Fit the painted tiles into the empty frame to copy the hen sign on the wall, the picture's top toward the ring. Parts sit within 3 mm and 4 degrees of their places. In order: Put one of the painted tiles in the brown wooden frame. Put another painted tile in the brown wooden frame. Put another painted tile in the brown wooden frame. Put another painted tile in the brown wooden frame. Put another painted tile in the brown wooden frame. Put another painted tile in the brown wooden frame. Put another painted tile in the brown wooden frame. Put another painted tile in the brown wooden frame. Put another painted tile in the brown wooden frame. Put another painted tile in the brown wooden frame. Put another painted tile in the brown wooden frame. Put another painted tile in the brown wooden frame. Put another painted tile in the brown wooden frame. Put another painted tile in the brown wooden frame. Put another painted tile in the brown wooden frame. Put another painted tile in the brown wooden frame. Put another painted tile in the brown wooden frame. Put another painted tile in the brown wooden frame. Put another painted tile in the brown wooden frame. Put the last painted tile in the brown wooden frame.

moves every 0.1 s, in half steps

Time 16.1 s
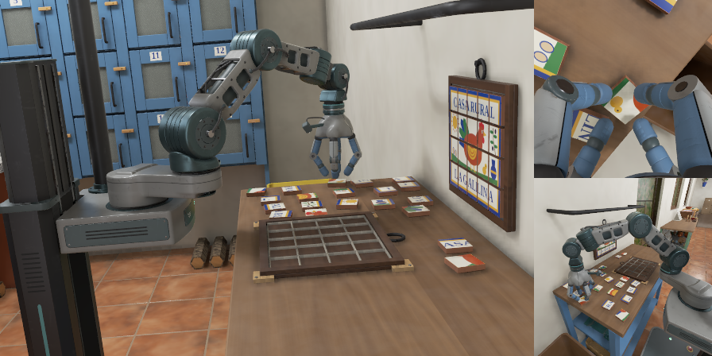C513 R542593650499600500519500598041t500470657i530500657m500530657r470500657e494507602

R502510504
hold
hold
hold
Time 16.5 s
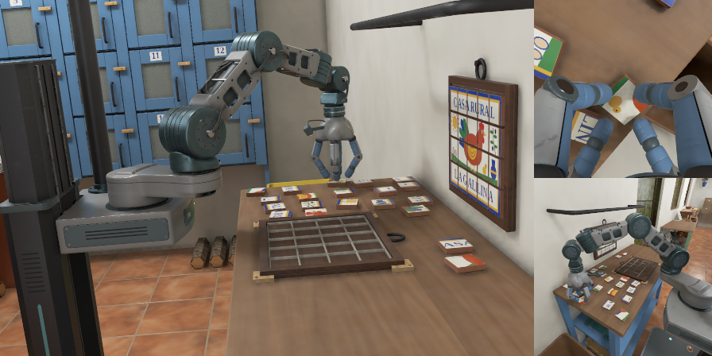C513 R543595651500600500519500598041t500470657i530500657m500530657r470500657e494508603

hold
R500500500
R499502502500502500500
R499506502
R499508502
R500508500
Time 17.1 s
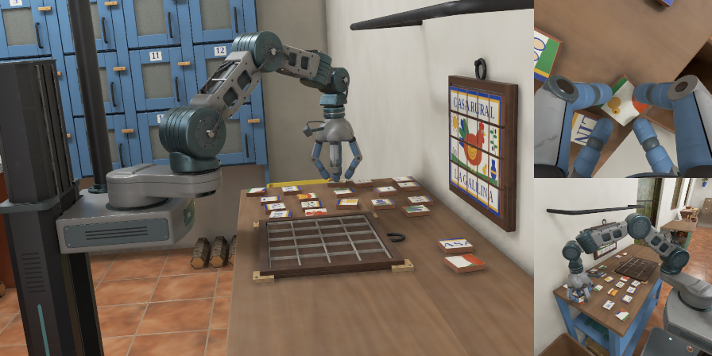C513 R543596651500600500520500598041t500470657i530500657m500530657r470500657e494508603

R500506500
R501506498
R501506498
R501504498e501506498
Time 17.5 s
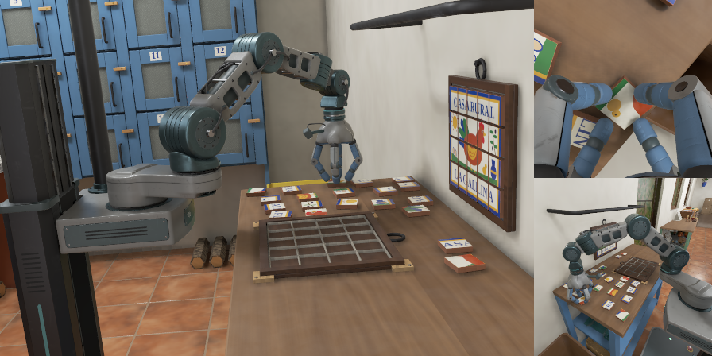C513 R543598651500600500520500598041t500470657i530500657m500530657r470500657e494508603

R500504500e500508497
R500506500
R500506500
R500500500
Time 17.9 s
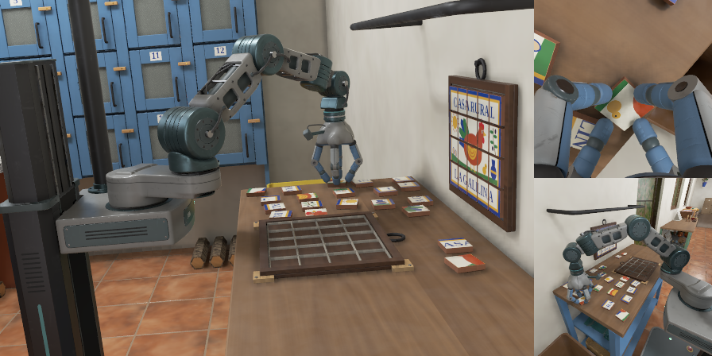C513 R543598651500600500520500598041t500470657i530500657m500530657r470500657e494510603

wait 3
Ri501500500
hold
Rt500502500i498500500m500498500r502500500
Rt500505500i496500500m500495500r505500500
hold
Rt500499500i495500500m500495500r505500500
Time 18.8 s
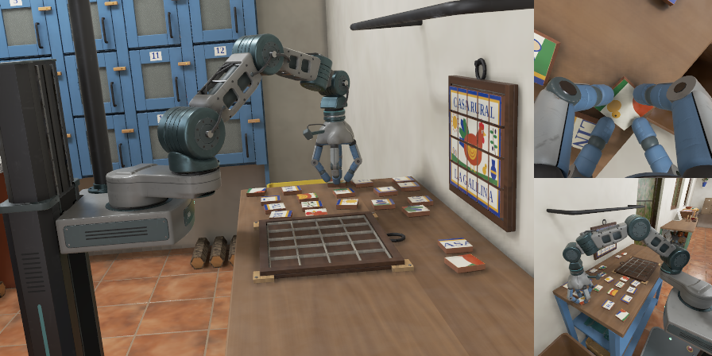C513 R543598651500600500520500598036t500473658i528500657m500528658r473500658e494509603

Ri495500500m500494500r499500500
Rt500498500i495500500m500494500
Rt500502499i498500499m500498499r502500499
Rt500508497i492500496m500492496r511500496
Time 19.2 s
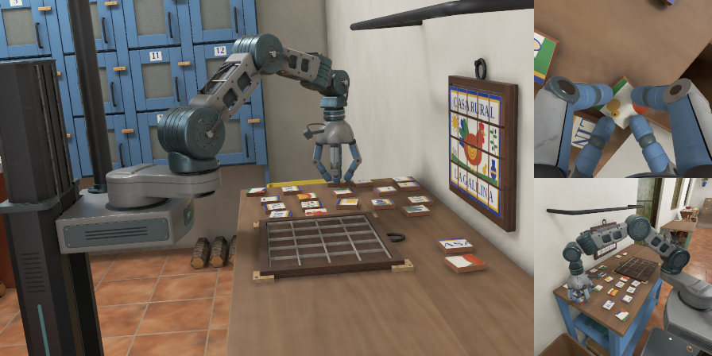C513 R543598651500600501520499598033t500472657i525500658m500524658r473500657e494509603

Rt500512496i485500493m500485493r518500493
Rt500511495i482500491m500482491r518500492
Rt500510496
hold
R501502498
R501498498
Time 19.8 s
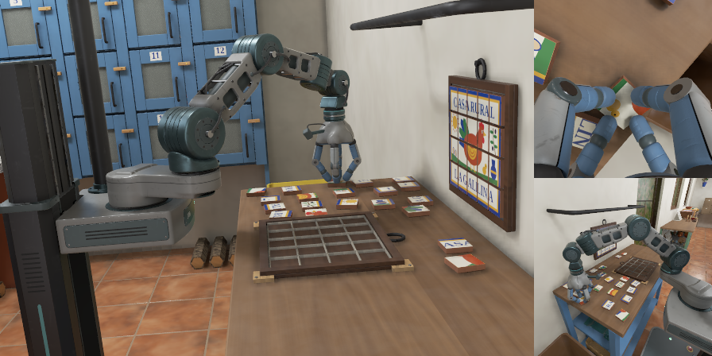C513 R543598651500600500520500598030t500475656i525500657m500524657r477500657e494509603

R501492498
R499484492500502500500
R495478479500504500500
R490474456500508500500
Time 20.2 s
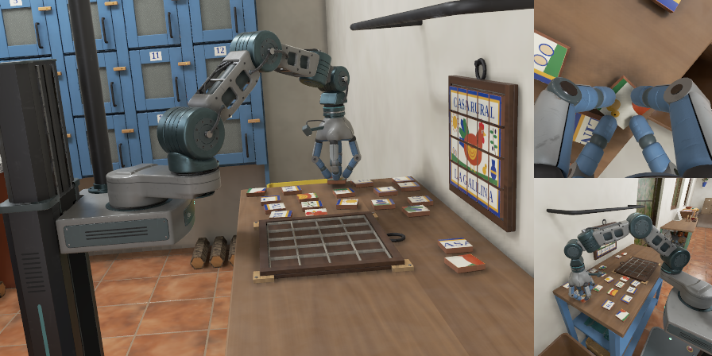C513 R542594648500600500522500598030t500475656i525500657m500524657r477500657e493507601

R486474431500514500500
R480478404500520500500
R477484385500524500500
R473492373499528502500
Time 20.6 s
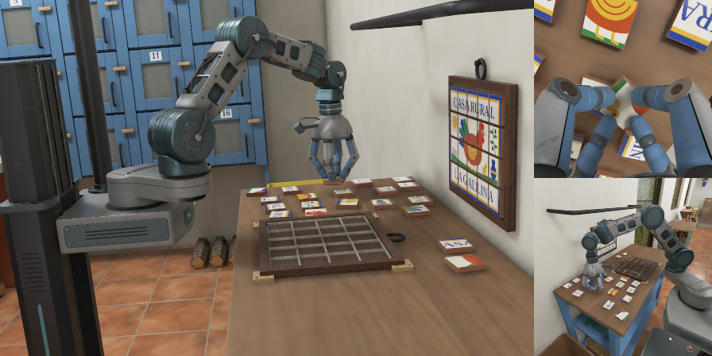C513 R538590626501600501537499593030t500475656i525500657m500524657r477500657e486499587

R473496370499534502500
R473498370499540502500
R473500370499544502500e454478423
R473500370499546502500e455484426
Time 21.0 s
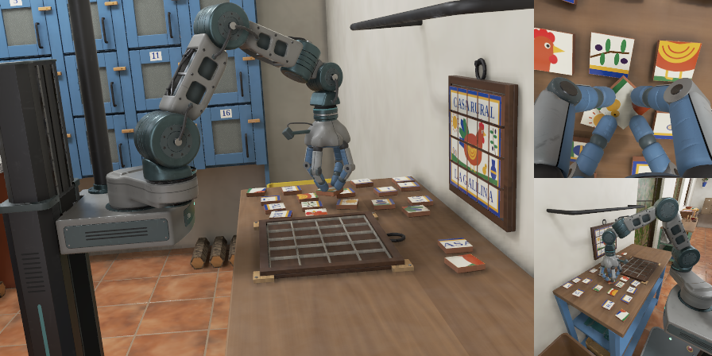C513 R532590598500600500563500578030t500475656i525500657m500524657r477500657e476493569

R476500369499548502500e457488430
R474498368500548500500
R473500370500548500500
R473498370499548502500
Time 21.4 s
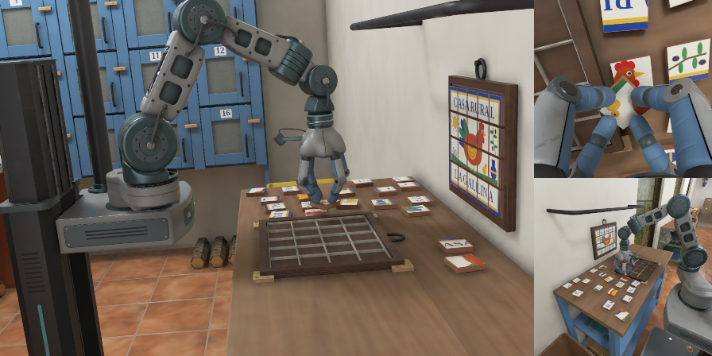C513 R526590570501600500586499550030t500475656i525500657m500524657r477500657e466490555

R474500371499546502500
R474500371500544500500
R473500370500540500500
R473502370499534502500
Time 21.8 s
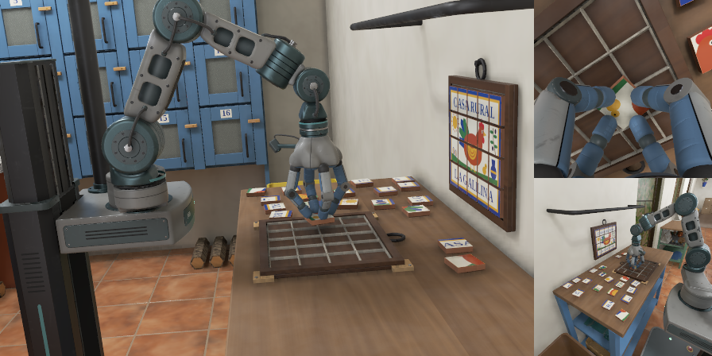C513 R520590542500600501598499521030t500475656i525500657m500524657r477500657e459488543

R476504372499530502500
R477504385500524500500
R479504402498518499500
R486504431497512500500e491512474
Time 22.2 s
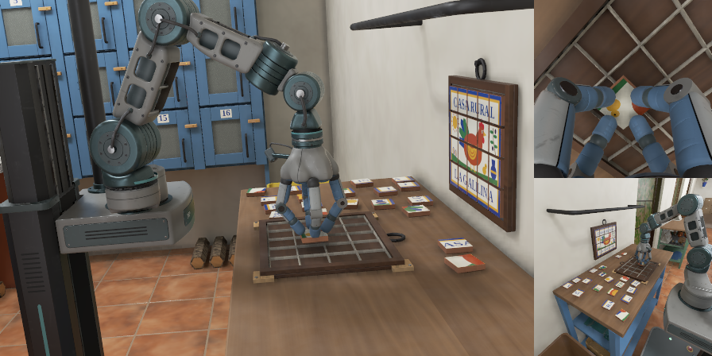C513 R515591519500600500600500505030t500475656i525500657m500524657r477500657e455489535

R491504457499508502500
R496500478500506500500
R499500492
R500500500498500499500
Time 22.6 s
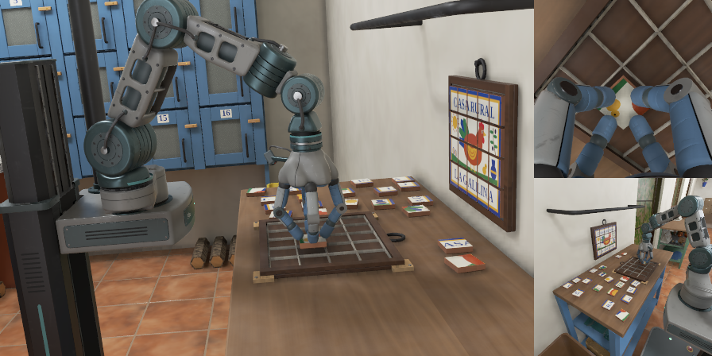C513 R514592515500600500600500502030t500475656i525500657m500524657r477500657e455490532

hold
hold
R502502501500502500500
R500506503500506500500
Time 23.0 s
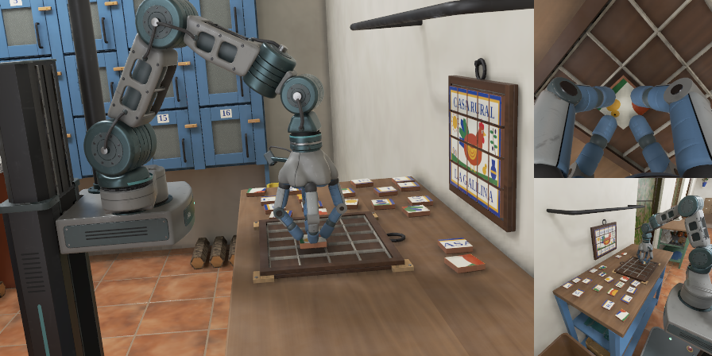C513 R515592515500600500600500501030t500475656i525500657m500524657r477500657e454490532

R500508503
R500508503
R500506500
R500506500
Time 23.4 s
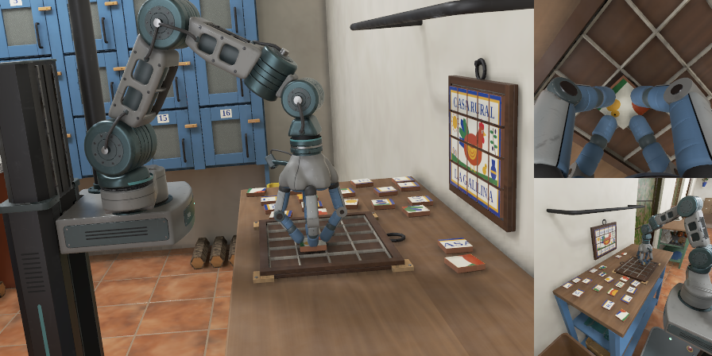C513 R515594515500600500600500499030t500475656i525500657m500524657r477500657e455490532

R500508500
R500508500
R500508500
R500500500
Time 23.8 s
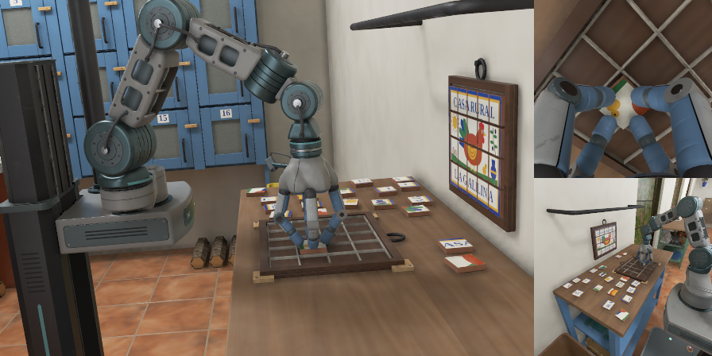C513 R514595515501600500600499499030t500475656i525500657m500524657r477500657e456491532

hold
hold
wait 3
R500496500
R500492500
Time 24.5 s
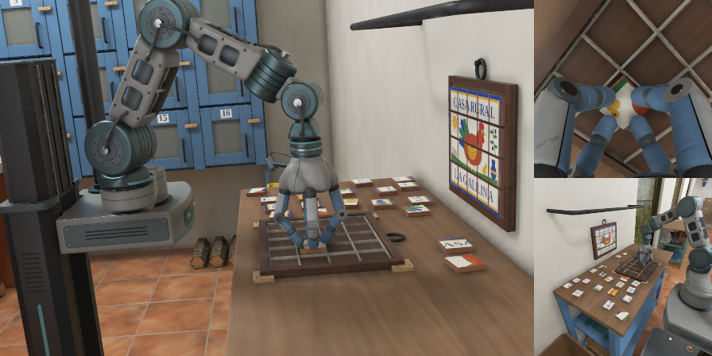C513 R515594515500600500600500499030t500475656i525500657m500524657r477500657e456491532

R500490500
R500490500
hold
hold
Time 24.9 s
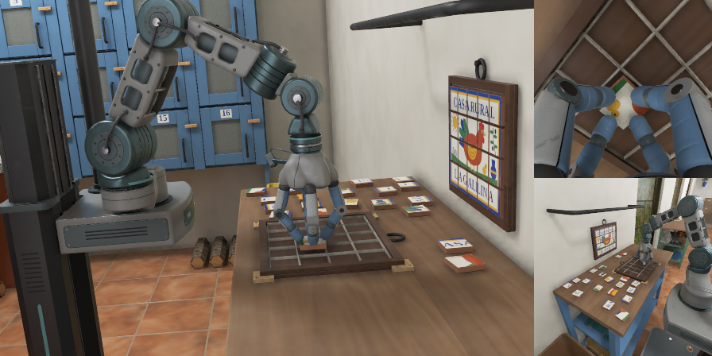C513 R515593515500600500600500499030t500475656i525500657m500524657r477500657e455490532

hold
hold
R498504499500498500500
R497506498500496500500
R498508499
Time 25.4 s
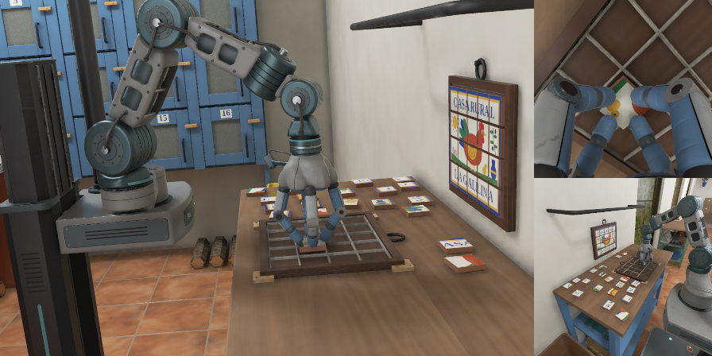C513 R514594515500600500600500501030t500475656i525500657m500524657r477500657e455490532

R499506502
R499506502
R500508500
R500508500
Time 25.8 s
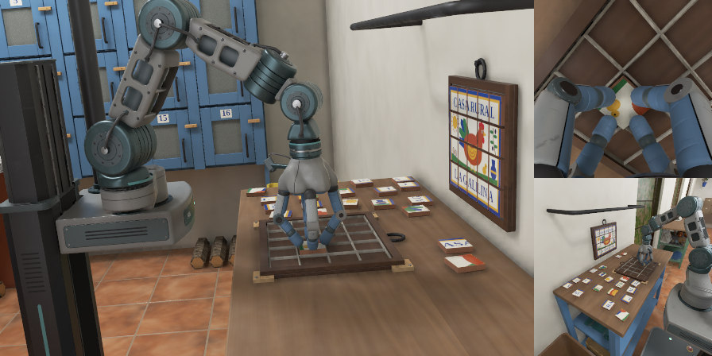C513 R514595515500600500600500501030t500475656i525500657m500524657r477500657e456491532

R500508500
R500500500
hold
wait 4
R500498500i482500492m500483492r517500492
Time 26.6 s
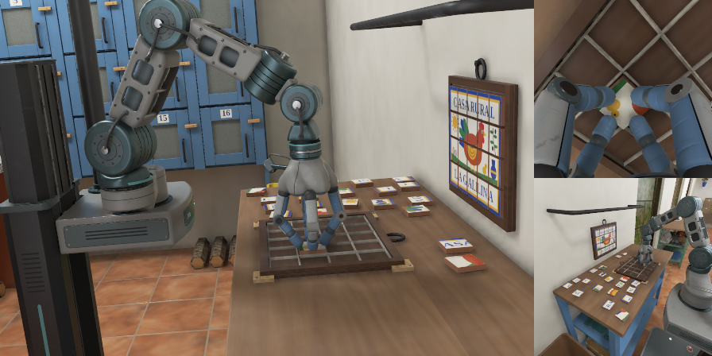C513 R514596515500600500600500501030t500475656i525500657m500524657r476500657e456491532

R500496500t500505498i489500495m500490495r510500495
Rt500498500i500500499m500501499r499500499
R500496500t500493501i507500500m500508500r492500500
R500494503500498500500t500492501i508500500m500509500r490500501
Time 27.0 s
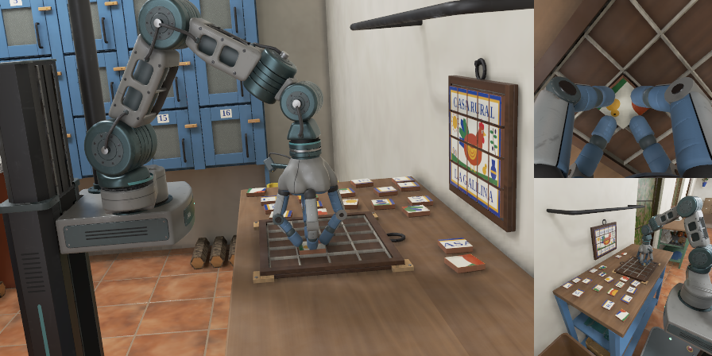C513 R514595515500600500600500501031t500474656i525500657m500524657r476500656e456491532

R503490510500496500500i507500501m500508501r492500501
R509486526500490500500m500503500
R516484546500482500500i501500500m500501500r499500500
R525484572499470502500
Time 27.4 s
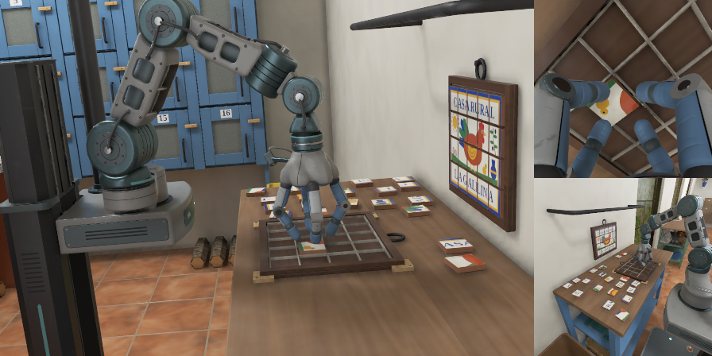C513 R516592520501600500600499509046t500467657i533500657m500532657r467500657e455489534

R534484593499460502500
R540488610502450501500
R541494618502442501500
R541500621500436500500
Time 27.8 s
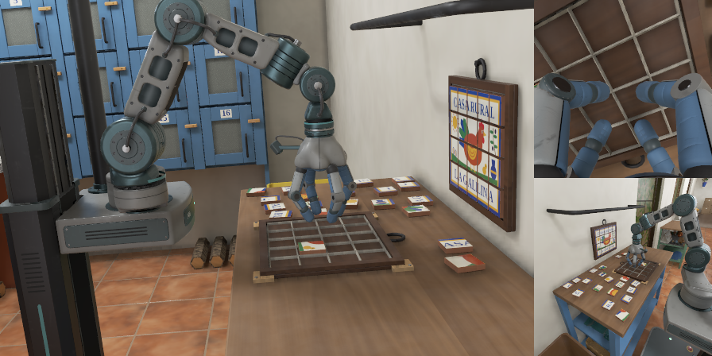C513 R524590543500600500590500543047t500467657i533500657m500533657r467500657e461489543

R543500622500434500500
R543500622500432500500
R541500621501434498500e544518551
R541502621501440498500e545520554
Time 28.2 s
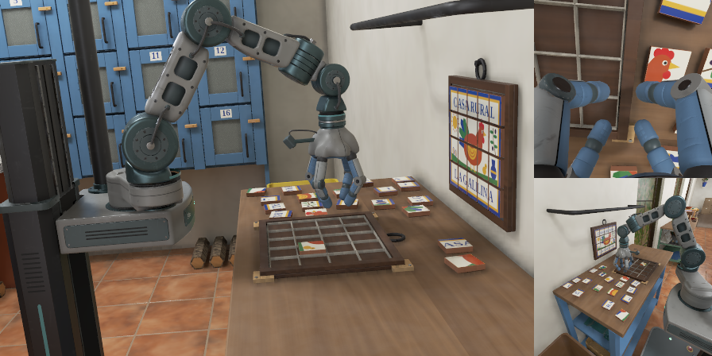C513 R533590569500600500559500581047t500467657i533500657m500533657r467500657e471491554

R538504616500446500500e547520558
R535514602500456500500e545522554
R529522583502466501500e540524544
R520526554503478500500
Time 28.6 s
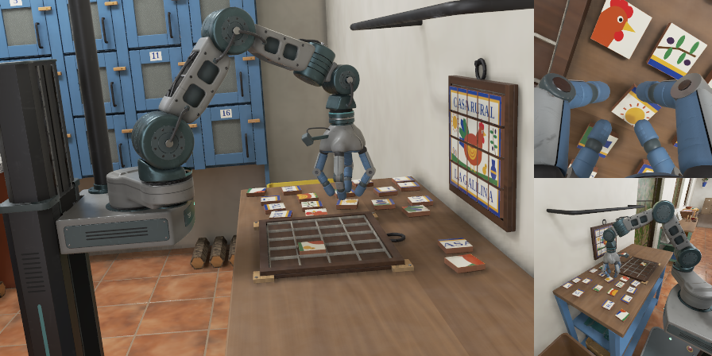C513 R541592590499600499528501596047t500467657i533500657m500533657r467500657e481496565

R513528534501486498500
R504524515
R500516503501498498500
R500508497
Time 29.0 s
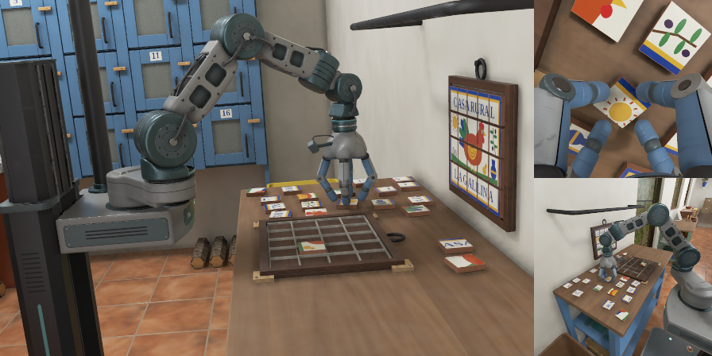C513 R542597595500600500522500598047t500467657i533500657m500533657r467500657e484499568

hold
hold
R500500500
Rt500506500i495500500m500495500r506500500
Rt500512500i489500500m500489500r512500500
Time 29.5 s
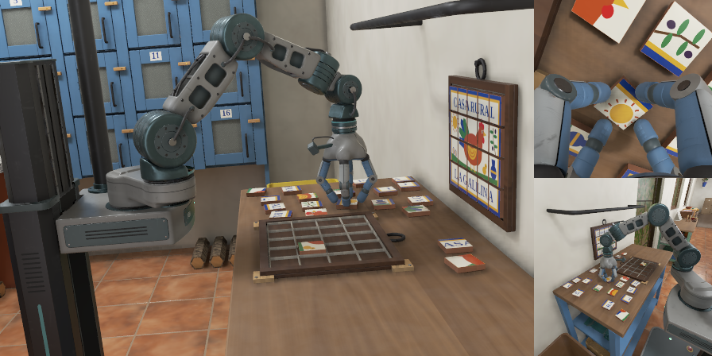C513 R542598595500600500522500598041t500470658i531500657m500530657r470500657e484499568

Ri489500500m500489500
Rt500503498i495500498m500495498r505500498
Rt500507496i488500495m500488495r511500495
Rt500512494i481500491m500482491r518500491
Rm500481491
hold
R502498501
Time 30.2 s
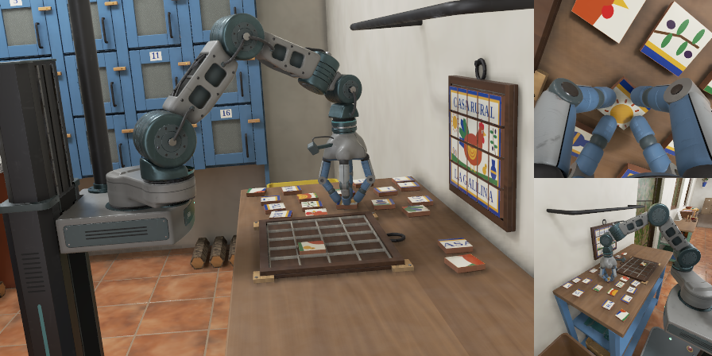C513 R542598595500600500522500598030t500476657i525500657m500525657r476500657e484499568

R502494501
R498488499500502500500
R496482492500508500500
R493478483500518500500
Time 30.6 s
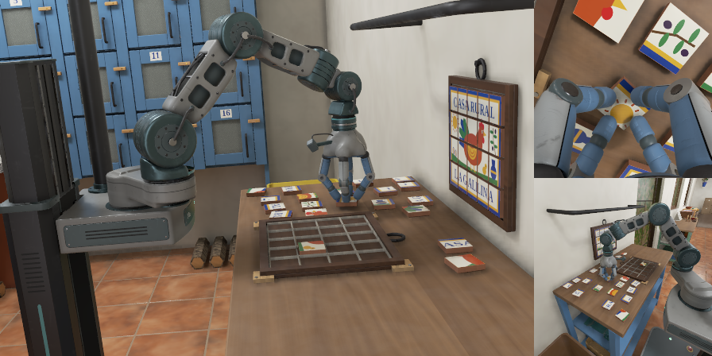C513 R542595594500600500524500597030t500476657i525500657m500525657r476500657e483498568

R487474466500536500500
R480474449500552500500
R473480431500570500500
R466488417499582502500
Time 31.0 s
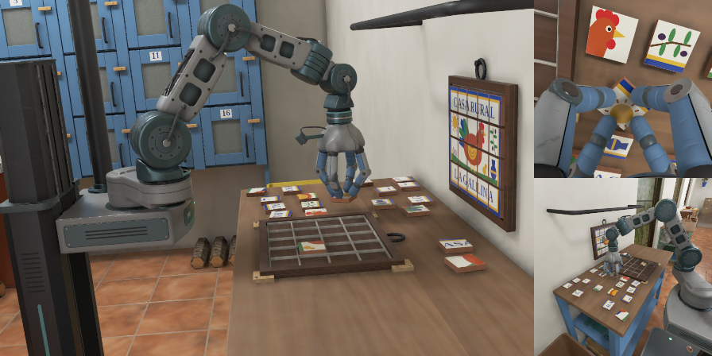C513 R538591584500600500558500582030t500476657i525500657m500525657r476500657e477494561

R463494407499588502500
R464500406500590500500
R466502417500582500500e463494459
R473504431499570502500
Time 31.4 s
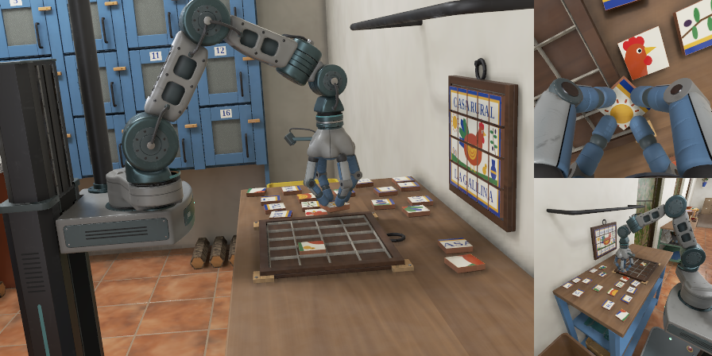C513 R530590565500600500595500531030t500476657i525500657m500525657r476500657e468490552

R479504450500552503500
R489504467500534500500
R494504484500518500500
R496502495
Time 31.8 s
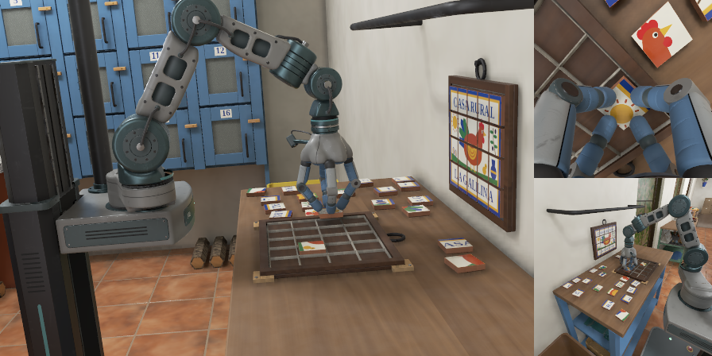C513 R527591557500600500600500503030t500476657i525500657m500525657r476500657e465490548

R500502500
R500500500500500500500
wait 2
R500500500
R498504499
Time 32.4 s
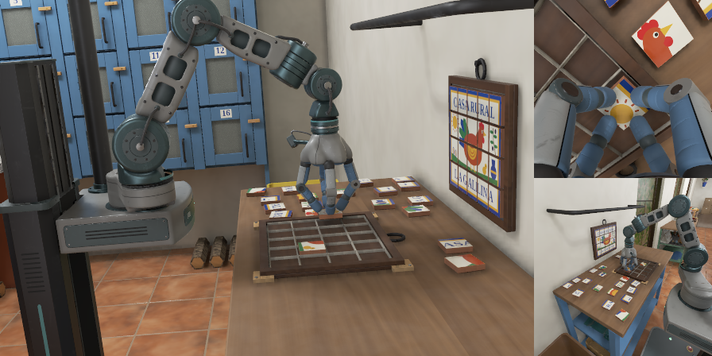C513 R527591557500600500600500502030t500476657i525500657m500525657r476500657e465490548

R497508498
R498512499
R500512500
R500510500
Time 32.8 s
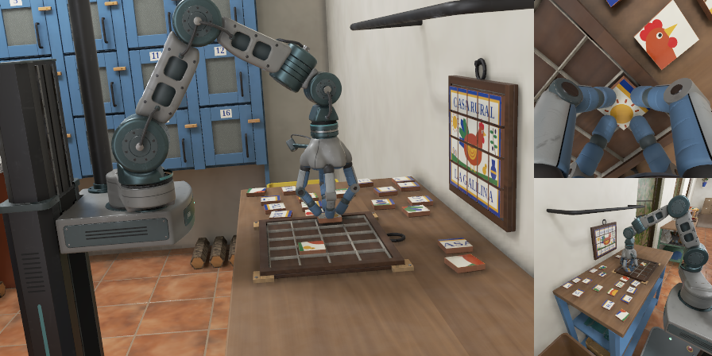C513 R527594557500600500600500502030t500476657i525500657m500525657r476500657e466490548

R500508500
R500510500
R500510500
R500506500
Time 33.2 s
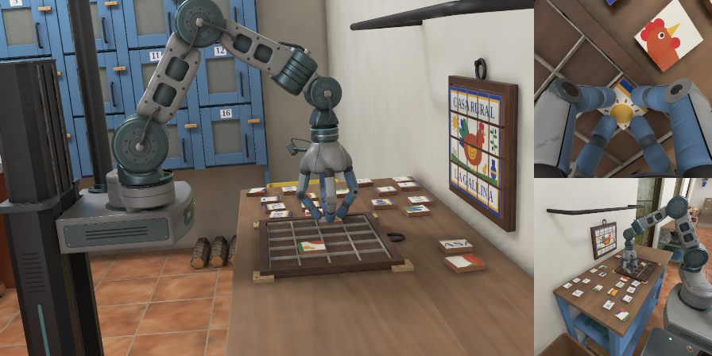C513 R527596557500600500600500502030t500476657i525500657m500525657r476500657e467491548

R500500500
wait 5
R500498500
Rt500509496i485500493m500485493r514500493
R499498502t500501499i495500497m500495497r504500497
R499496502t500493501i505500500m500505500r494500500
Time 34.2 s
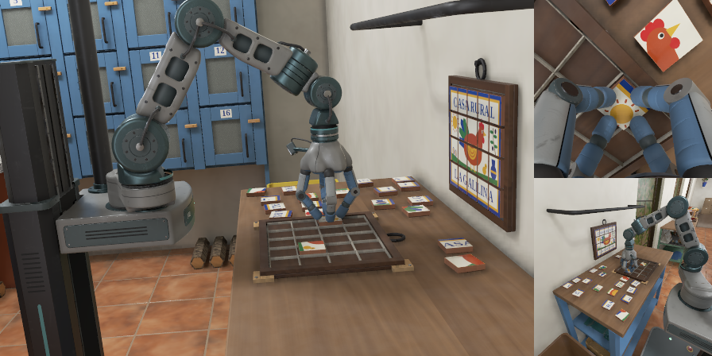C513 R527595557500600500600500502030t500476657i525500657m500525657r476500656e467491548

R500494503t500491501i508500501m500508501r491500501
R504490508i509500501m500509501r490500501
R509486526i505500500m500505501r495500501
R518482547
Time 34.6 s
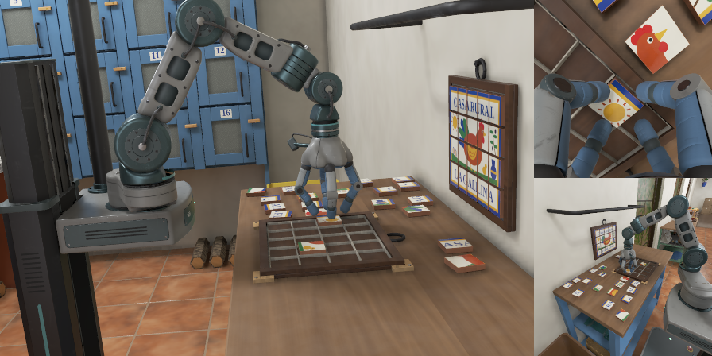C513 R528593561500600500600500502046t500467658i533500657m500533658r467500657e467490549

R528482574500498500500
R535484596500496500500
R542490614500494500500
R544496620500494500500
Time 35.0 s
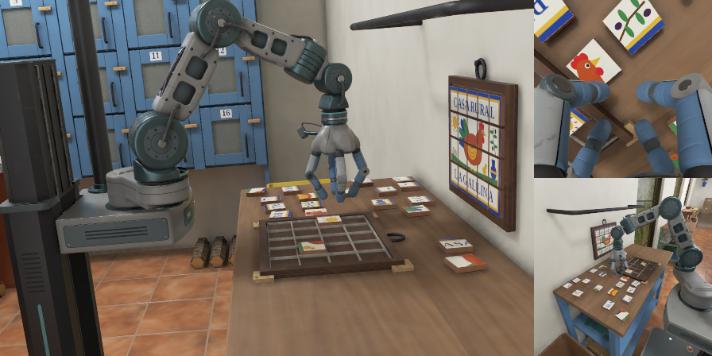C513 R536590582500600500600500505047t500467658i533500657m500533658r467500658e474492559

R545500623500494500500
R545500623501494498500
R545500623501494498500e550534571
R545500623500494500500
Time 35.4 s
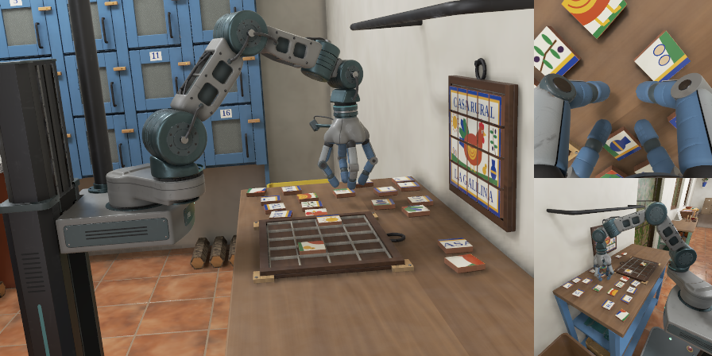C513 R546590608499600500600501509047t500467658i533500657m500533658r467500658e486497574

R545502623500494500500
R545506623501494498500
R542514616501494498500
R538522606
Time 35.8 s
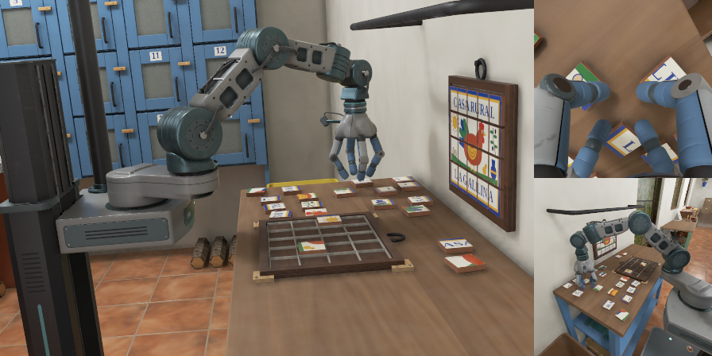C513 R555592634499600500599501513047t500467658i533500657m500533658r467500658e497506592

R531528584500498497500
R521528560500498497500
R513522534
R507516515
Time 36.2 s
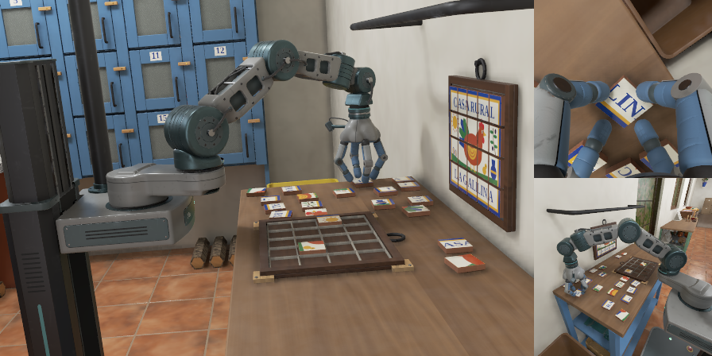C513 R559597645499600499599501514047t500467658i533500657m500533658r467500658e503513604

R503508502
hold
hold
hold
Rt500512500i489500501m500488500r512500500
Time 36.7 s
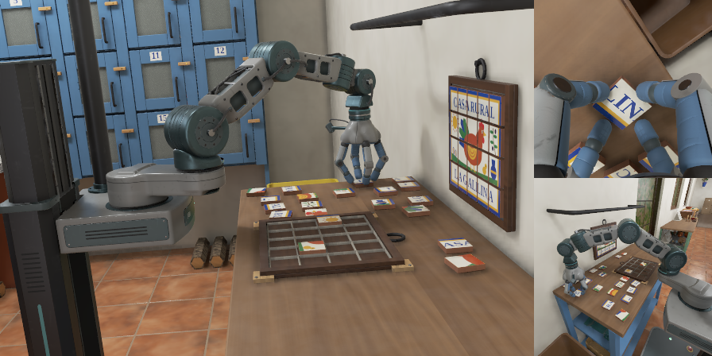C513 R559598645500600500599500514047t500467658i533500657m500533658r467500658e503514604

hold
Rt500503499i495500500m500498499r502500499
Rt500506497i491500496m500490496r510500496
R500504500t500508497i489500495m500488495r512500495
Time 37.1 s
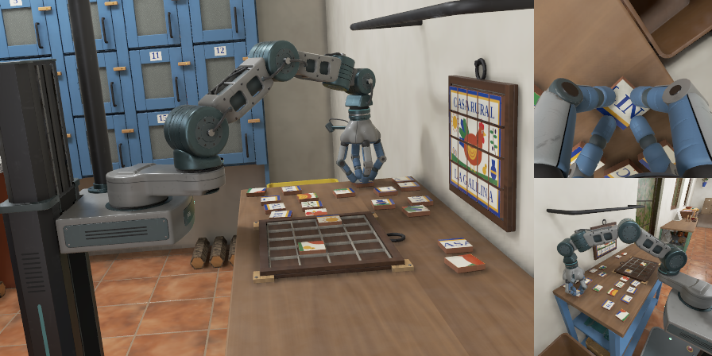C513 R559598645500600500599500514030t500476657i524500657m500525657r475500657e503514604

Rt500509497i489500495m500486495r514500495
Rt500510496i487500494m500485494r515500494
Rt500511496i486500494m500484494r516500494
Rt500511495i485500493m500483492r517500492
R500502500t500512495i484500493m500482492r518500492
R500498500t500513494i482500492m500481491r519500491
R500494500t500514494i481500491m500479490r520500490
R498486499
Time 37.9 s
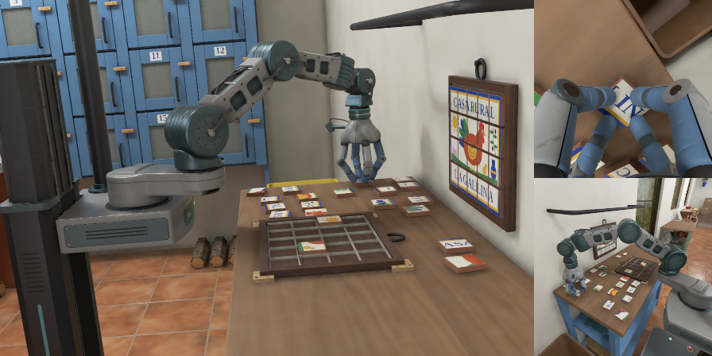C513 R559597645500600499599500514029t500476658i524500657m500524658r476500658e503514604

R498478496
R492474484500504500500e490488483
R486474465500508500500e481482464
R474476440502516501500
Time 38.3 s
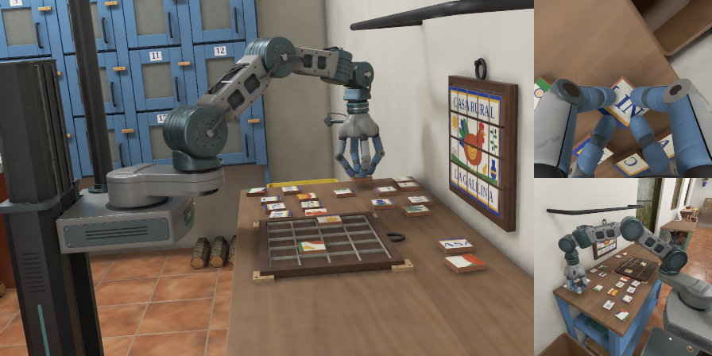C513 R558592642500600499599500512029t500476658i524500657m500524658r476500658e501511600

R462484416502522501500
R455492399500528500500
R448496387500534500500
R447498381500542500500
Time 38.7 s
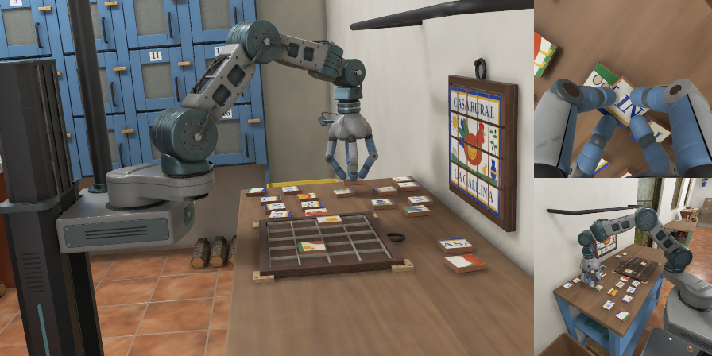C513 R548590621501600500600499491029t500476658i524500657m500524658r476500658e491501584

R446498380500548503500
R446498380500552503500
R447500381499552502500
R447498381499552502500
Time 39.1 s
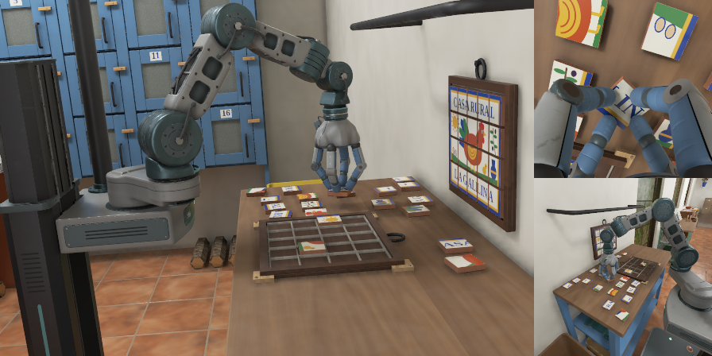C513 R537590595501600500590499455029t500476658i524500657m500524658r476500658e478492567

R447498381499554502500
R446500380499554502500e441486435
R446500380500554503500
R446498380502554501500
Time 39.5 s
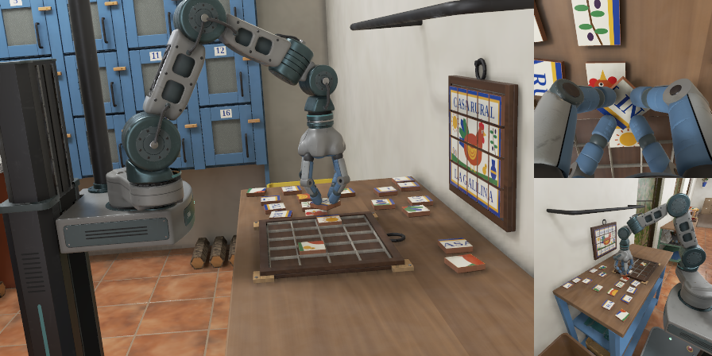C513 R525590570500600500565500424029t500476658i524500657m500524658r476500658e465488553

R447500381500554500500
R446500383499550502500
R446500383499548502500
R447502381499544502500
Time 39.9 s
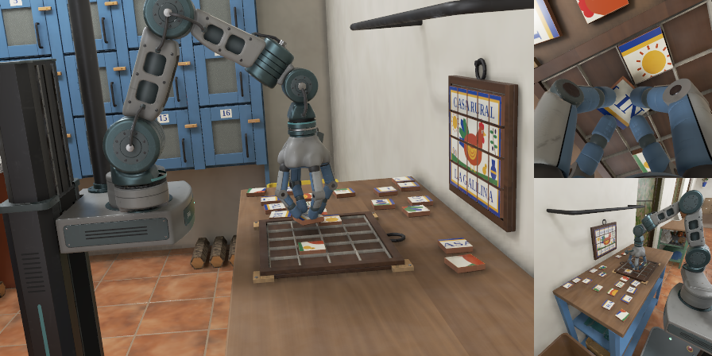C513 R513590545500600500532500405029t500476658i524500657m500524658r476500658e453485543

R447502381499538502500
R452504392500532500500
R459504409500526500500
R467504432499518502500
